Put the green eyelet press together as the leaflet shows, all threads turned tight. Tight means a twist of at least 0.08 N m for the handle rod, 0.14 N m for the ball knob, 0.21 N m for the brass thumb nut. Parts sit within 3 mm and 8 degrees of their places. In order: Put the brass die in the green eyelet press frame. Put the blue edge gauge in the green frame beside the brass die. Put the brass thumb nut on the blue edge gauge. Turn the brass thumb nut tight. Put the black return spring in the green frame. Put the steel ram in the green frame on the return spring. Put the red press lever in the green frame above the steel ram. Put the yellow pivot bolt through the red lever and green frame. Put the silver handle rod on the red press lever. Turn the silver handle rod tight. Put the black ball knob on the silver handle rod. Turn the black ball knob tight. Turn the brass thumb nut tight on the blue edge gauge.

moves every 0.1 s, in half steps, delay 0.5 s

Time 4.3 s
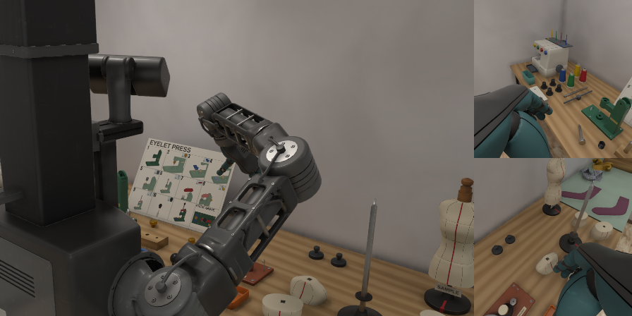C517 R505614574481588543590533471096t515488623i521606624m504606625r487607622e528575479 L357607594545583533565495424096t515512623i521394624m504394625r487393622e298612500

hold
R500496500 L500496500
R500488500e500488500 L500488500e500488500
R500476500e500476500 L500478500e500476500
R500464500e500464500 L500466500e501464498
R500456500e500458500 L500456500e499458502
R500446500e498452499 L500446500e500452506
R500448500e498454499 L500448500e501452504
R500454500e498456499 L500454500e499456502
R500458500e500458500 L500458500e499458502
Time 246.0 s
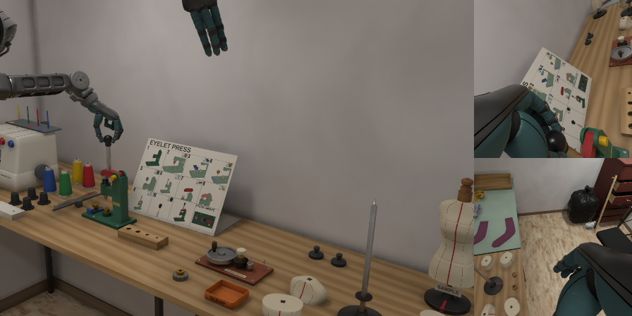C517 R488517525521588542536533413096t515488623i521606624m504606625r487607622e430478446 L387619694498600500400498492025t516474624i524434626m506433625r490457556e307563626

hold
hold
hold
hold
L502498501
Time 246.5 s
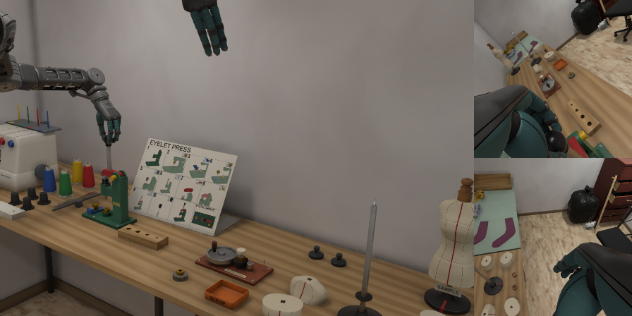C517 R488517525521588542536533413096t515488623i521606624m504606625r487607622e430478446 L387619694499600501424499565025t515474624i524434625m506433625r490457556e323556640

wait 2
L500498500t500489498
L500496500500498500500t500495499i499503499m500502499
L500496500500488500500t500501500i500499500m500499500
L500498500500448500500t500502500i500497500m500497500
L500498500500406500500t500504500i500496500m500496500e425530445
L496500499500386500500t500504500i500496500m500496500
L498500499500384500500e434542424
L500500500500392500500t500501500i500497500r500501504e456546427
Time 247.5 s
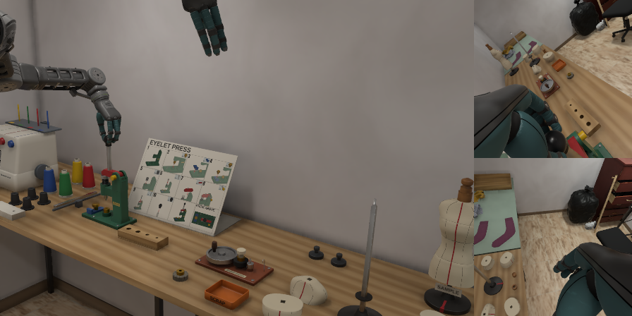C517 R488517525521588542536533413096t515488623i521606624m504606625r487607622e430478446 L387619694499600501423499564026t515474624i524434626m506432625r490457556e323557639

L502500501501400498500r500501505
L501498503501404498500r500501505
L500500500500404500500r500501505e504542455
L501502498500402500500r500501505
L502502501500394500500
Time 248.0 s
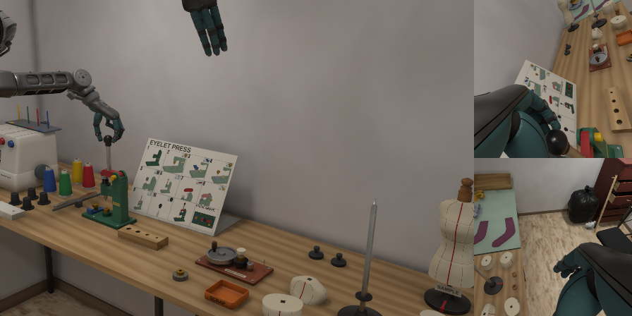C517 R488517525521588542536534413096t515488623i521606624m504606625r487607622e430478446 L387619694497600500400497494035t515479624i524429626m506428625r490457556e308564626

L499502502500384500500
L500500500499378502500
L500500500499378502500
L500500500499378502500e617532516
L500500500499382502500
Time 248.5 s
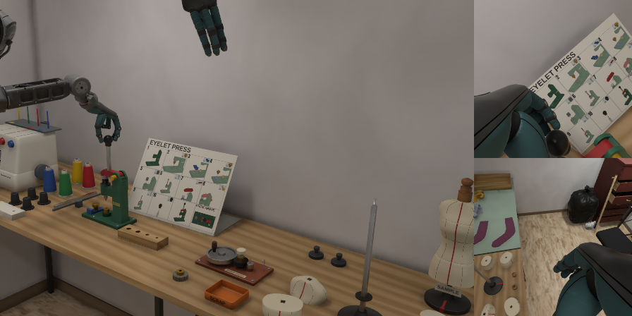C517 R488517525521588542536533413096t515488623i521606624m504606625r487607622e430477446 L387619694499600499441498419037t515479624i524427626m506427625r490459564e307575613

L500498500499418504500
L501500498499464504500
hold
hold
L502502501t500496500i500504500m500503500
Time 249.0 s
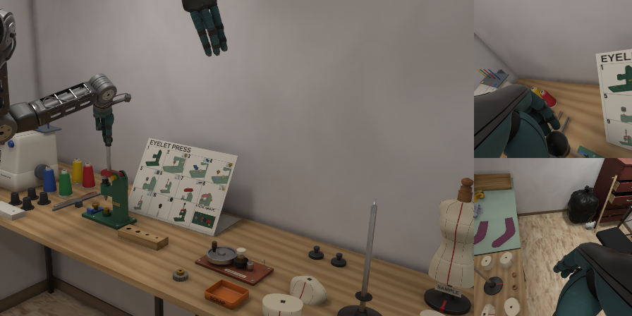C517 R488517525521588542536533413096t515488623i521606624m504606625r487607622e430478446 L387619694501600499543498410037t515479624i524427626m506427625r490460566e331589610

Lt500495500i500506500m500505500
L500502500t500495500
Lt500501500i500506500m500505500
Lt500501500i500506500m500505500
L498500499500510500500i500501500m500505500
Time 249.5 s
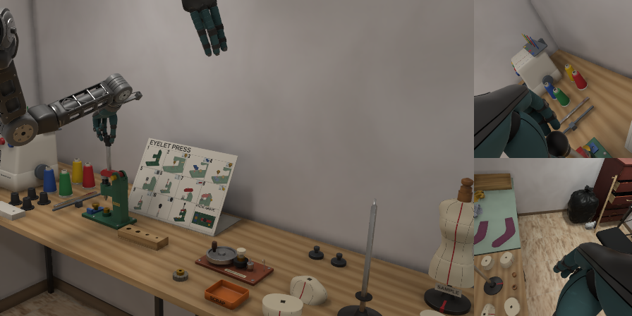C517 R488517525521588542536533413096t515488623i521606624m504606625r487607622e430478446 L387619694500600499572500431037t515479624i524427626m506427625r490460566e342590612

L500502500500550500500t501494499i499502499m500500499
L501504498498594499500t501488498i499503499m500501499r500500498e401486487
L499504497498616499500t501485497i499506498m500502498r500500497
L500500500500622500500t500488497i499507498m500504498
L500500500501624498500i499508498m500505499r500500497e392448503
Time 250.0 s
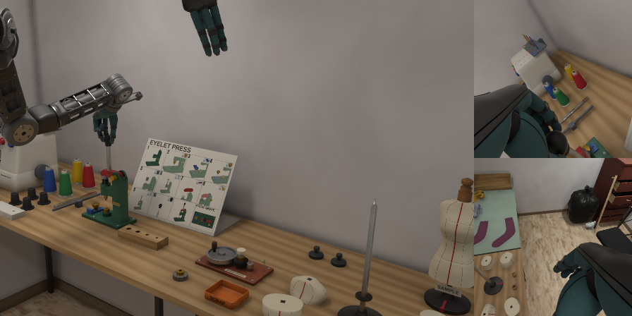C517 R488517525521588542536533413096t515488623i521606624m504606625r487607622e430478446 L387619694500600499572499431028t515477625i524434626m506433626r490460566e342589612

L500500500501622498500m500505499r500500497
L500500500499612497500
L500500500499604497500i499508498r500499497
L500500500499598497500
L500500500501596498500e499456544
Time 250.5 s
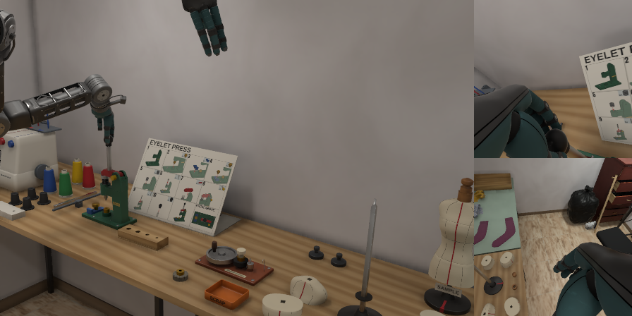C517 R488517525521588542536533413096t515488623i521606624m504606625r487607622e430478446 L387620694498600498503498400025t516474624i524433626m506434625r490459563e320585610

L500500500500596500500t500488497r500499497
L500500500500598500500
L500498500498602499500
L501500498498610499500
L502500501500618500500
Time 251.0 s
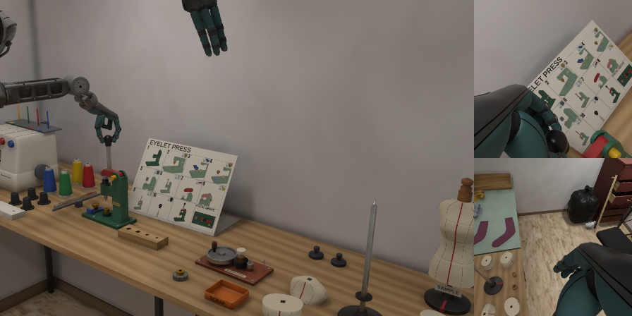C517 R488517525521588542536534413096t515488623i521606624m504606625r487607622e430478446 L387620694498600499418498443025t515474624i524434626m506434625r490459559e304568618

L502498501500590500500
L499496502500544500500
hold
L500498500
Lt499489497r500499500
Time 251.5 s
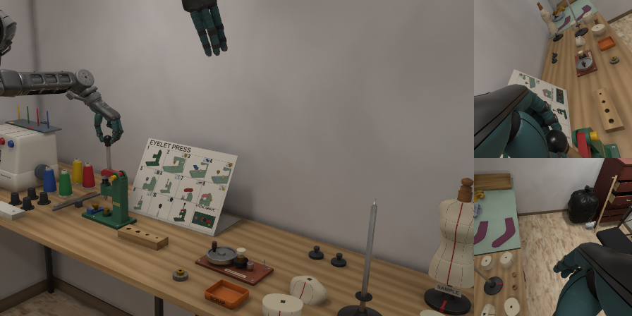C517 R488517525521588542536533413096t515488623i521606624m504606625r487607622e430477446 L387620694498600500405498530025t515474624i524434626m506434625r490458556e315561633

L500498500500498500500t500495499i499503499m500502499
L500496500500494500500t500501500i500499500m500499500r500501500
L502496501502464501500t500502500i500497500m500497500r500501500
L502498501502422501500t500504500i500496500m500496500
L498502499500392500500t500504500i500496500m500496500
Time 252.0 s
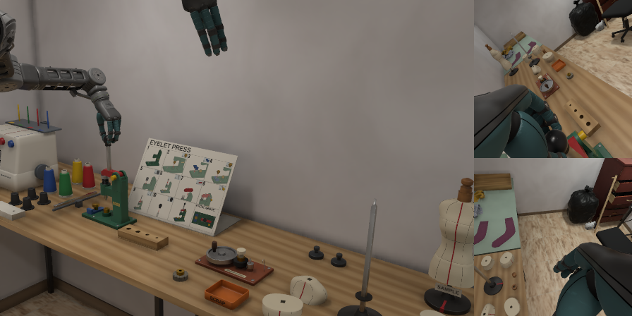C517 R488517525521588542536533413096t515488623i521606624m504606625r487607622e430477446 L387619694499600500425499566025t515474624i524434626m506434625r490458556e324556640

L498502499500384500500
L500500500501388498500t501501500i500497500m500497500r500500502e446544426
L500498500501394498500t500499500r500501505
L500500500501400498500r500501506e482540444
L500500500500402500500r500501506
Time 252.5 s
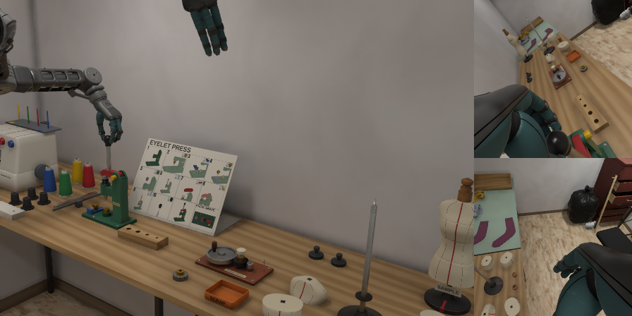C517 R488517525521588542536533413096t515488623i521606624m504606625r487607622e430477446 L387619694498600501410498543031t515478624i524431626m506432625r490458556e318560635

L500500500501402498500r500501505
L500500500500396500500r500501504
L500502500500388500500
L502500501500380500500
L500500500499378502500
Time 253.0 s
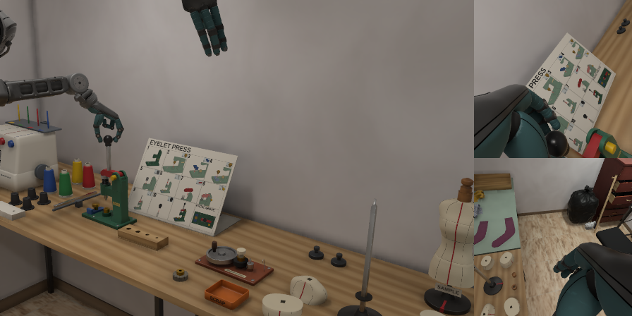C517 R488517525521588542536533413096t515488623i521606624m504606625r487607622e430478446 L387619694498600500414498449037t515479624i524427626m506427625r490459560e305570618

L499500502499378502500
L499500502499378502500e622520520
L501500498499404502500
L500500500499450504500
hold
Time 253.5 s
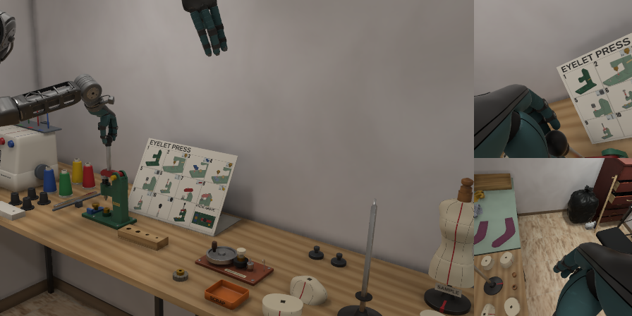C517 R488517525521588542536533413096t515488623i521606624m504606625r487607622e430478446 L387619694500600499493499400037t515479624i524427626m506427625r490460566e318584609

hold
hold
hold
hold
L498502499
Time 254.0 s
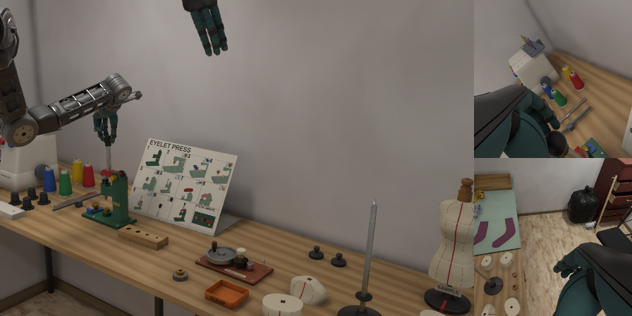C517 R488517525521588542536533413096t515488623i521606624m504606625r487607622e430478446 L387619694501600500572499431037t515479624i524427626m506427625r490460566e343590611

hold
hold
hold
Lt500495500i500506500m500505500
L501498498
Li500506500m500505500
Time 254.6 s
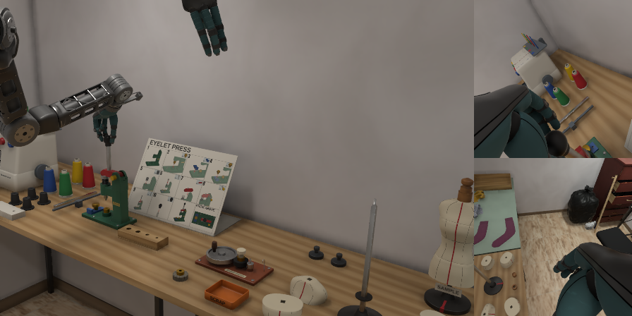C517 R488517525521588542536533413096t515488623i521606624m504606625r487607622e430478446 L387620694500600499572499431037t515479624i524427626m506427625r490460566e343590612

Lt500501500i500506500m500505500
Li499502500m500505500
L500500500500502500500t500498500i499503500m500501500
Lt501489498i499504499m500502499r500500499
L502502501500510500500t502481495i499508497m500505497r500500497
L502502501500548500500t502478494i499511496m500508496
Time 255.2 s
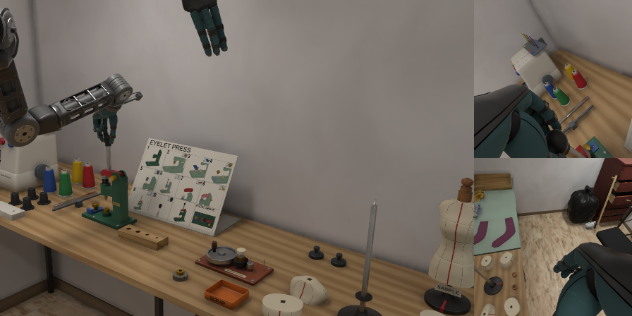C517 R488517525521588542536533413096t515488623i521606624m504606625r487607622e430478446 L387619694500600499572499431028t515476625i524432626m506432625r490460566e343590612

L500502500500592500500t501480494r500500497e402490485
L496502499500618500500i498513497m500509497r500500497
L498502499500624500500
L500502500499624497500i498512497r500499497
L500502500499622497500e405434520
L498502499501612498500r500499497
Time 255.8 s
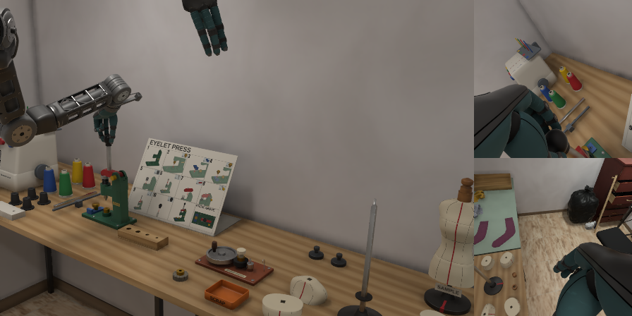C517 R488517525521588542536533413096t515488623i521606624m504606625r487607622e430478446 L387620694500600499562499421025t516473624i524433626m506434625r490460563e339590611

L499502497501604498500
L501502498498600499500e475442546
L500502500498598499500r500499498
L500502500498598499500
L501502498500604500500
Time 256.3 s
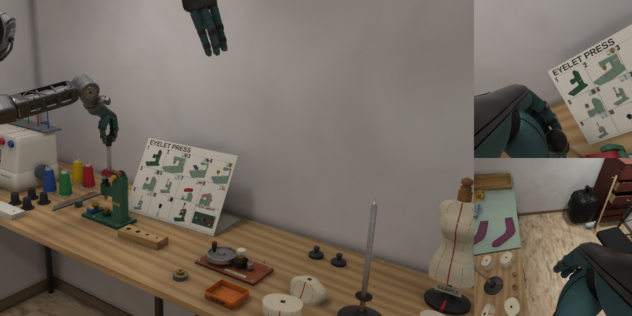C517 R488517525521588542536534413096t515488623i521606624m504606625r487607622e430478446 L387620694498600499460498408024t515473624i524434626m506434625r490459559e311579611

L501502498500608500500
L501502498498614499500
L501500498498616499500
L500500500500582500500
L500500500500536500500
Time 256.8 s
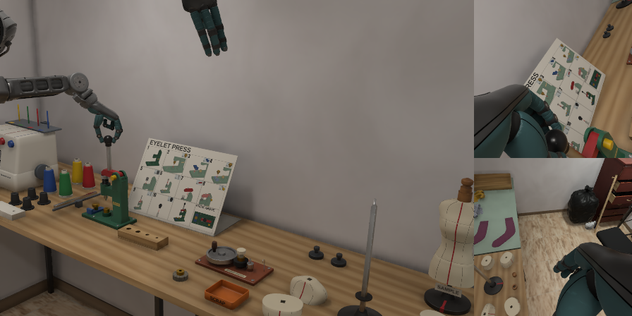C517 R488517525521588542536533413096t515488623i521606624m504606625r487607622e430478446 L387620694498600500401498484024t515473624i524434626m506434625r490458556e308564626

Lt501482495i498510497m500507498r500499500
Lt501486497i499508498m500505499
Lt500488497i499507498
L500498500502498501500t500495499i500503499m500502499
L500498500501492503500t500501500i500499500m500499500r500501500
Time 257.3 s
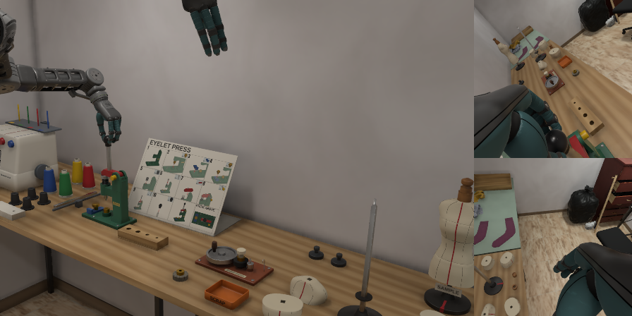C517 R488517525521588542536533413096t515488623i521606624m504606625r487607622e430478446 L387619694499600501424499565024t515474624i524434626m506435625r490458556e324557640

L500500500499456502500t500502500i500497500m500497500
L500500500500414500500t500504500i500496500m500496500
L496502499500388500500t501504500i499493500m500495500r500501504
L498500499501384498500i499495500m500496500r500501505e431544421
L501498503503388499500t500501500i499498500r500500507e453548424
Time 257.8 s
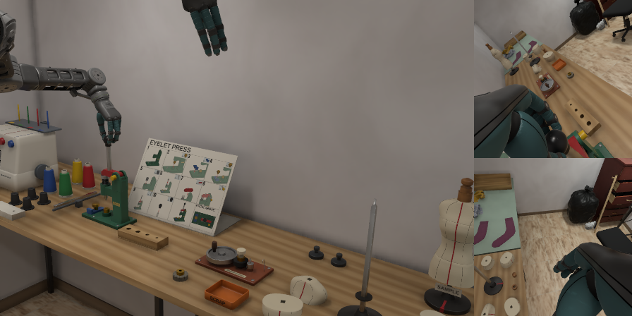C517 R488517525521588542536533413096t515488623i521606624m504606625r487607622e430478446 L387619694499600501424498565026t515475624i524433626m506434625r490457556e324557640

L500498500501396498500r500501506
L502498501501400498500r500501505
L500500500500400500500e505544451
L503502499500398500500
L502502501500392500500
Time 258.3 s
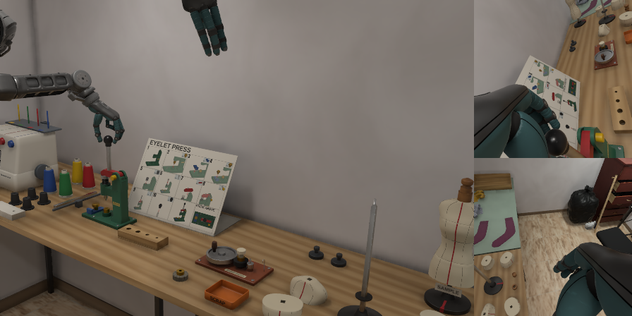C517 R488517525521588542536533413096t515488623i521606624m504606625r487607622e430477446 L387620694498600500401498488037t515480624i524426626m506428625r490459560e310565627

L499500502500384500500
L500500500502378501500
L500500500501376503500
L500500500499378502500e619530515
L500500500499382502500
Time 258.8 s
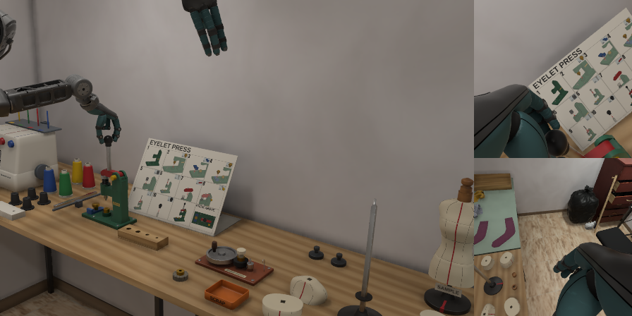C517 R488517525521588542536533413096t515488623i521606624m504606625r487607622e430477446 L387620694499600498449498414037t515479624i523427626m506428625r490460566e308577612

L498500499499418502500
L501500498499464502500
hold
hold
hold
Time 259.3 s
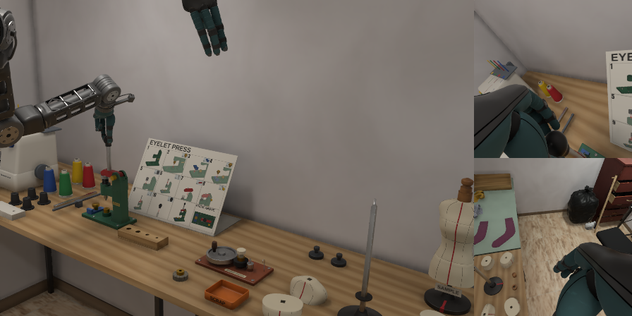C517 R488517525521588542536533413096t515488623i521606624m504606625r487607622e430478446 L387620694501600499552499415037t515479624i523427626m506428625r490460566e333590609

hold
L502500501497500501500t500495500i500506500m500505500
L503500499
Li500506500m500505500
Lt500501500i500506500m500505500
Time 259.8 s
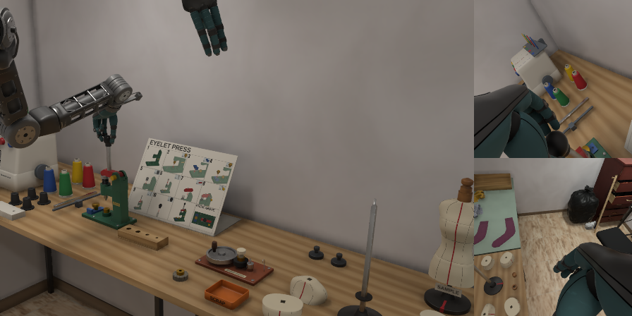C517 R488517525521588542536533413096t515488623i521606624m504606625r487607622e430478446 L387620694500600500572500431037t515479624i523427626m506428625r490460566e344591610

L500502500t500497499i500503499m500502499
Lt501488497i500506498m500504498r500500498
L501502498500502500500t502480495i499508497m500507497r500500497
Lt502479494i499509497m500508497
Lt502481495i498510497m500509497r500500497
Lr500500497
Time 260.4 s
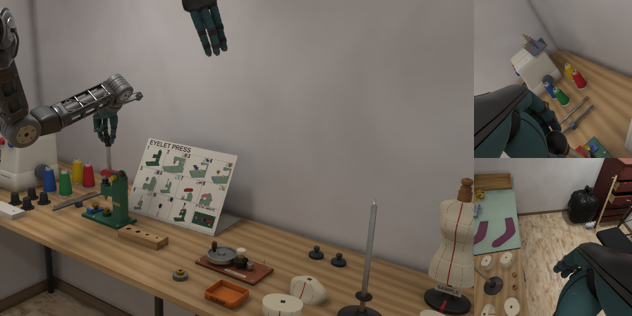C517 R488517525521588542536533413096t515488623i521606624m504606625r487607622e430478446 L387619694500600499572499431029t515477624i524434626m506433626r490460566e344590611

hold
L499500502501508498500r500499497
L499500502501548498500e446496493
L500502500500590500500
L498502499500614500500r500499498
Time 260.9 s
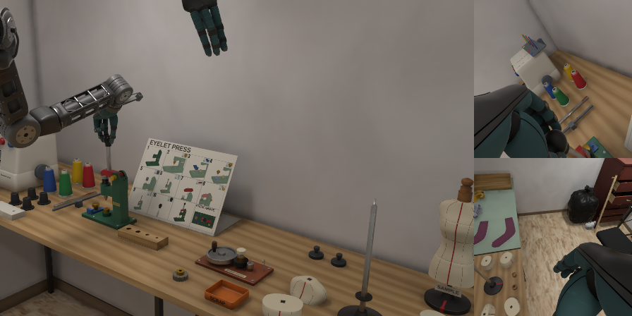C517 R488517525521588542536533413096t515488623i521606624m504606625r487607622e430478446 L387620694500600499572500430025t515474624i524434625m506433625r490460561e344591611

L498502499500620500500e383466492
L499502497500622500500
L499502497500612500500t500481495r500499498
L500500500501570498500
L500500500499528497500t496482495i499511497m500507498r500499499
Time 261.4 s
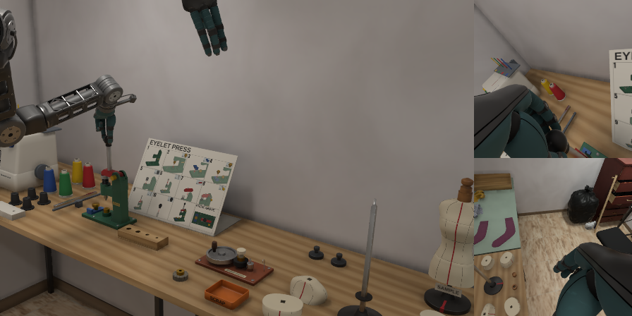C517 R488517525521588542536533413096t515488623i521606624m504606625r487607622e430477446 L387620694499600499536499407025t516474624i523434625m506434625r490459559e334590609

hold
Lt494482495
L501502498500504500500
L501502498500522500500
L501502498500542500500
